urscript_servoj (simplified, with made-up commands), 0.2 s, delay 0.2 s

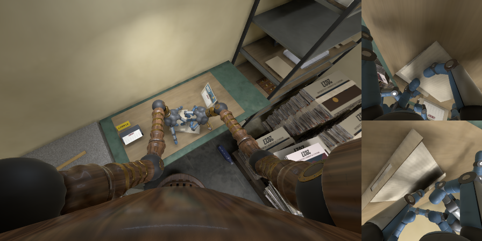R joints 52 21 -77 64 68 -59 -87, 605 -60 58, 9 68 -72, 9 72 69, 17, tips 0 -3 180, 34 0 132, 0 34 132, -34 0 132. L joints -58 19 68 66 9 -81 -107, 571 6 36, -5 -46 -89, 11 88 -46, 19, tips 0 19 162, 146 0 157, 0 -20 163, -147 0 157. Torso joints 737. Camera 96 -2 1100, 43 0 -90, 0 -100 0
right: servoj([0.9081, 0.3607, -1.3500, 1.1244, 1.1908, -1.0353, -1.5197])
right: rq_move(232)
right: set_thumb([0.000, -0.003, 0.180])
right: set_index([0.034, 0.000, 0.132])
right: set_middle([0.000, 0.034, 0.132])
right: set_ring([-0.034, 0.000, 0.132])
left: servoj([-1.0175, 0.3301, 1.1884, 1.1589, 0.1637, -1.4119, -1.8684])
left: rq_move(230)
left: set_thumb([0.000, 0.019, 0.162])
left: set_index([0.146, 0.000, 0.157])
left: set_middle([0.000, -0.020, 0.163])
left: set_ring([-0.147, 0.000, 0.157])
set_torso([0.737])

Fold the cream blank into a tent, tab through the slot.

right: servoj([0.8847, 0.3720, -1.3685, 1.1339, 1.2000, -1.0138, -1.4843])
right: rq_move(238)
right: set_thumb([0.000, 0.001, 0.177])
left: servoj([-1.0007, 0.3359, 1.1895, 1.1333, 0.1674, -1.4032, -1.8867])
left: rq_move(213)
left: set_thumb([0.000, 0.031, 0.171])
left: set_index([0.146, 0.001, 0.157])
left: set_ring([-0.146, 0.000, 0.157])
